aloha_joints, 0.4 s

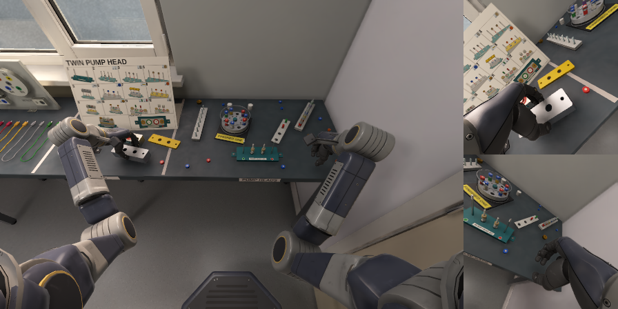R joints -21 28 42 112 -9 -97 -20, 486 -278 133, 0 0 -100, 99 -14 0, 21, tips 15 29 125, 23 65 126, 6 65 126, -10 40 66, -22 39 60. L joints 28 38 4 70 23 -82 -44, 577 394 55, 0 0 -100, -97 25 0, 38, tips 15 -19 124, 24 -73 126, 7 -73 125, -10 -40 60, -21 -40 55. Torso joints 581. Base. Head 0 52. Camera 110 2 635, 61 0 -79, 0 -100 0
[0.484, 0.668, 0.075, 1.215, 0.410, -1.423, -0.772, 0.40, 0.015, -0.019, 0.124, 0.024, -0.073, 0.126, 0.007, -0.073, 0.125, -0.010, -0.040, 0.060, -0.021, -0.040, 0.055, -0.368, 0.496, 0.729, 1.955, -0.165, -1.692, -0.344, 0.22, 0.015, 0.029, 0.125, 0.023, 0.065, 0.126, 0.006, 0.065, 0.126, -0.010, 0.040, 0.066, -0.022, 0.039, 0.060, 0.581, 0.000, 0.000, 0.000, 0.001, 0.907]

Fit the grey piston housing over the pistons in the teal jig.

[0.406, 0.686, 0.049, 1.376, 0.362, -1.540, -0.596, 0.25, 0.017, -0.046, 0.117, 0.023, -0.058, 0.123, 0.006, -0.059, 0.121, -0.010, -0.040, 0.057, -0.021, -0.040, 0.053, -0.368, 0.495, 0.730, 1.956, -0.164, -1.691, -0.344, 0.22, 0.015, 0.029, 0.125, 0.024, 0.066, 0.126, 0.006, 0.066, 0.126, -0.010, 0.040, 0.066, -0.022, 0.039, 0.060, 0.581, 0.000, 0.000, 0.000, 0.002, 0.907]
